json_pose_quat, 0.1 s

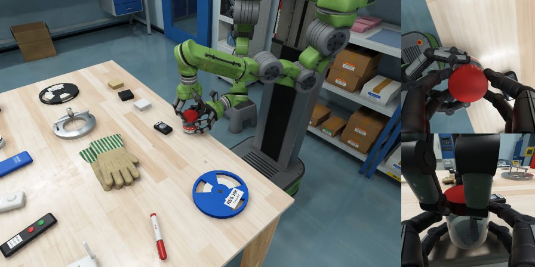R 537 -30 35, 98 -9 -18, -9 -100 -1, 54, tips 19 -35 146, 18 34 146, -18 38 146, -18 -38 146. L 542 -30 76, 0 0 -100, 96 -29 0, 45, tips 20 30 146, 18 -31 146, -18 -31 146, -18 31 145. Camera 1044 635 694, -49 -58 -65, -77 64 0
{"right": {"position": [0.537, -0.030, 0.035], "rotation": [0.028, 0.767, -0.037, 0.641], "gripper": 0.054, "thumb": [0.019, -0.035, 0.146], "index": [0.018, 0.034, 0.146], "middle": [-0.018, 0.038, 0.146], "ring": [-0.018, -0.038, 0.146]}, "left": {"position": [0.542, -0.030, 0.076], "rotation": [0.003, -0.805, -0.594, 0.000], "gripper": 0.045, "thumb": [0.020, 0.030, 0.146], "index": [0.018, -0.031, 0.146], "middle": [-0.018, -0.031, 0.146], "ring": [-0.018, 0.031, 0.145]}}

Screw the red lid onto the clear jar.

{"right": {"position": [0.537, -0.030, 0.034], "rotation": [0.028, 0.764, -0.035, 0.643], "gripper": 0.038, "thumb": [0.018, -0.006, 0.136], "index": [0.019, -0.011, 0.127], "middle": [-0.017, -0.009, 0.127], "ring": [-0.017, 0.009, 0.128]}, "left": {"position": [0.541, -0.030, 0.076], "rotation": [0.004, -0.896, -0.443, 0.005], "gripper": 0.030, "thumb": [0.019, 0.001, 0.134], "index": [0.018, 0.011, 0.126], "middle": [-0.018, 0.012, 0.126], "ring": [-0.018, -0.011, 0.126]}}
